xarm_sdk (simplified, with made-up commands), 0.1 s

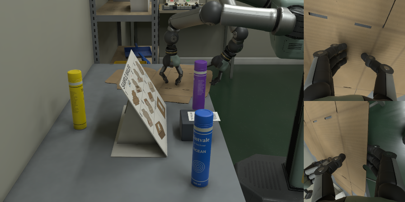R 433 -28 17, 58 -3 -81, -81 3 -58, 45, tips 0 -32 145, 23 31 147, 0 31 147, -23 30 147. L 614 54 19, -2 -1 -100, 100 9 -3, 36, tips 0 26 143, 23 -27 146, 0 -27 146, -23 -27 146. Base. Camera 378 1672 624, 19 -89 -40, -98 -21 -1
right.set_servo_cartesian([432.8, -28.4, 16.6, -144.6, -0.4, -92.2])
right.set_gripper_position(303)
right.move_thumb(0.0, -32.2, 144.8)
right.move_index(23.0, 30.6, 146.6)
right.move_middle(0.0, 30.6, 146.6)
right.move_ring(-23.0, 30.4, 146.6)
left.set_servo_cartesian([613.6, 53.6, 19.3, -178.6, 0.3, 95.1])
left.set_gripper_position(240)
left.move_thumb(0.0, 26.1, 142.8)
left.move_index(23.0, -26.8, 145.7)
left.move_middle(0.0, -27.1, 145.8)
left.move_ring(-23.0, -26.9, 145.9)
base.move(0.0, 0.0, 0.0)

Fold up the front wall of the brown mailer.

right.set_servo_cartesian([444.1, -28.8, 42.7, -146.7, -0.2, -92.1])
right.set_gripper_position(301)
right.move_thumb(0.0, -32.2, 144.7)
right.move_index(23.0, 30.5, 146.5)
right.move_middle(0.0, 30.5, 146.5)
right.move_ring(-23.0, 30.5, 146.5)
left.set_servo_cartesian([610.5, 53.8, 7.9, -177.6, 0.1, 95.0])
left.set_gripper_position(292)
left.move_thumb(0.0, 30.5, 144.6)
left.move_index(23.0, -29.8, 146.7)
left.move_middle(0.0, -30.1, 146.8)
left.move_ring(-23.0, -29.0, 146.7)
base.move(0.0, 0.1, 0.0)
